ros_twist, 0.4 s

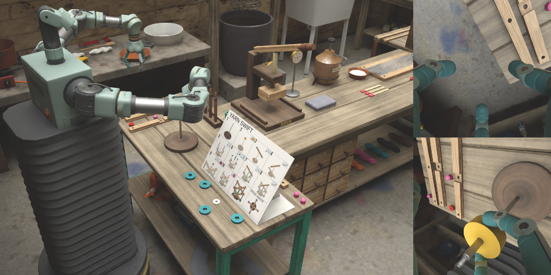R 547 -88 967, 2 54 -84, -53 -71 -47, 87, tips 0 -86 146, 7 5 146, -53 29 151. L 576 391 991, 0 0 -100, -12 -99 0, 72, tips 0 44 147, 38 -22 146, -38 -22 146. Base. Camera -444 -1514 1959, 51 65 -56, 78 -62 -1

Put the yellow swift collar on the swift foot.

right_twist: {linear: {x: -0.001, y: -0.001, z: -0.196}, angular: {x: 0.00, y: 0.00, z: 0.00}}
right_gripper: {position: 0.072}
right_thumb: {thumb_x: 0.000, thumb_y: 0.000, thumb_z: 0.000}
right_index: {index_x: 0.000, index_y: 0.000, index_z: 0.000}
right_middle: {middle_x: 0.000, middle_y: 0.000, middle_z: 0.000}
left_twist: {linear: {x: 0.000, y: 0.000, z: 0.000}, angular: {x: 0.00, y: 0.00, z: 0.00}}
left_gripper: {position: 0.072}
left_thumb: {thumb_x: 0.000, thumb_y: 0.000, thumb_z: 0.000}
left_index: {index_x: 0.000, index_y: 0.000, index_z: 0.000}
left_middle: {middle_x: 0.000, middle_y: 0.000, middle_z: 0.000}
cmd_vel: {linear: {x: 0.000, y: 0.000}, angular: {z: 0.000}}
